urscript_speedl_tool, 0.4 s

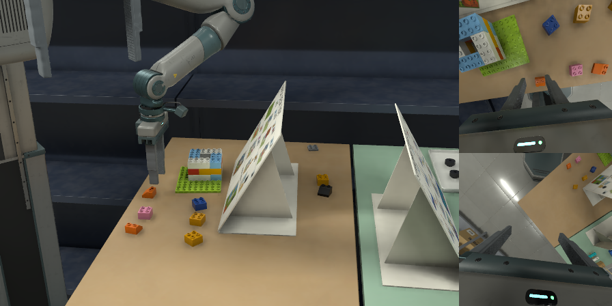R -208 228 864, 0 100 0, 83 0 56, 128. L -216 723 1500, 0 100 0, -18 0 -98, 52. Base. Camera 1604, -1 40 91, 100 2 0

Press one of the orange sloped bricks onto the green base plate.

speedl(in_tool([0.000, 0.000, 0.000, 0.00, 0.00, 0.00]), a=5) # right
rq_move(0) # right
speedl(in_tool([-0.025, 0.014, 0.026, 0.00, 0.00, 0.02]), a=5) # left
rq_move(151) # left
set_base([0.000, 0.000, 0.000])
